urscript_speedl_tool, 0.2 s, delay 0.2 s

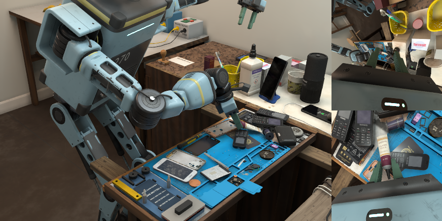R 270 733 1266, 47 88 1, 2 0 -100, 25. L 343 473 1671, -30 83 -47, 89 42 18, 40. Base. Camera 1535, 0 47 88, 100 0 0

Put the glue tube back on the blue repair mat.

speedl(in_tool([0.070, 0.000, 0.061, 0.00, 0.00, 0.00]), a=5) # right
rq_move(202) # right
speedl(in_tool([0.043, 0.085, 0.073, -0.09, 0.04, -0.73]), a=5) # left
rq_move(162) # left
set_base([0.000, 0.000, 0.00])
